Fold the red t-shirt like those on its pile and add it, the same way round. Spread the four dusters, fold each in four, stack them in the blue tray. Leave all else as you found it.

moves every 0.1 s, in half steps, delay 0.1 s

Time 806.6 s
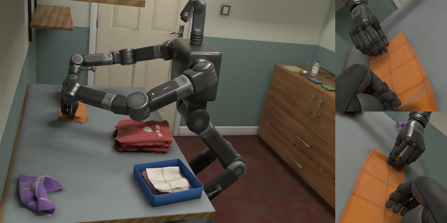C524 R399694685501597477506477403034t515522624i521571625m504571625r488572622l473574609e460646757 L409695639495599514533515407001t515464625i521450626m504447627r487452622l472451609e490649585

Lt502473490i499512495m501510495
Lt503472489
hold
L502504501
hold
hold
Rt500495501
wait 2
L502498501
hold
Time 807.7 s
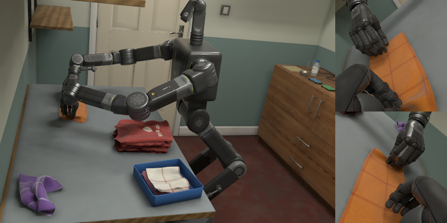C524 R399694685501597477506477403034t515522624i521571625m504571625r488572622l473574609e460646756 L409695639495599514533515407000t516462625i523450626m504447627r487452622l472451609e490649585

hold
L503496499
L503492499
L500490500
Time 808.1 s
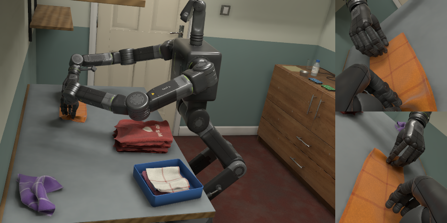C524 R399694686501597477506477403034t515522624i521571625m504571625r488572622l473574609e460646757 L410694639495599514533515407000t516461625i523450626m504449626r487453622l472451609e490648585

L500488500
L501486503
L502488501
L502488501
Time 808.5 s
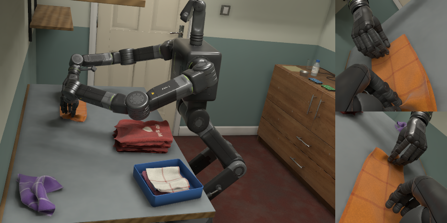C524 R399694685501597477506477403034t515522624i521571625m504571625r488572622l473574609e460646757 L409692640495599514533515407000t516461625i523449626m504449626r487453622l472451609e490647585

L502492501
hold
hold
hold
R502494501
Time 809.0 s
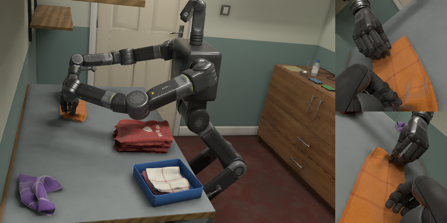C524 R399694685501597477506477403034t515522624i521571625m504571625r488572622l473574609e460646757 L409691640495599514534515407000t516461625i523449626m504449626r487453622l472451609e490647585

R503484502
R505474503502502501500
R508468502t500502500 L503496499
R515468509504504500500t500504499 L504486500498500499500
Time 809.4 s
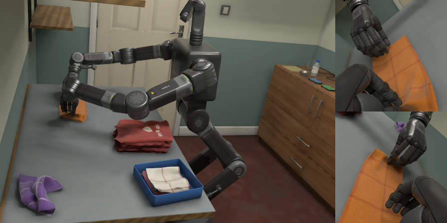C524 R399690686501598478506478403038t515518625i521571625m504571625r488572622l473574609e460644759 L409691640495599514533515407000t516461625i523449626m504449626r487453622l472451609e490647585

R523468516504504500500t500504499 L504476500
R529470526504504500500 L503470499498502499500
R532472528504506500500t500501500 L502466501498502499500
R532476528503508499500 L501462503497502498500
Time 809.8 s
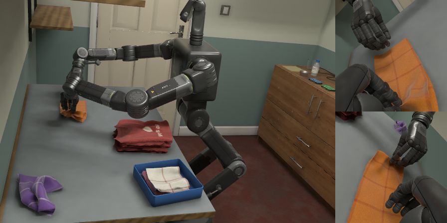C524 R404685691500598482502482402034t515522624i521571625m504571625r488572622l473574609e463641767 L409686640496599512533513406000t516461625i523449626m504449626r487453622l472451609e489645584

R530480527498510499500 L501460503496502500500
R530484527496512500500 L502458501496502500500
R531484526496514500500 L503456499
R530486525496512500500 L504452498498502499500
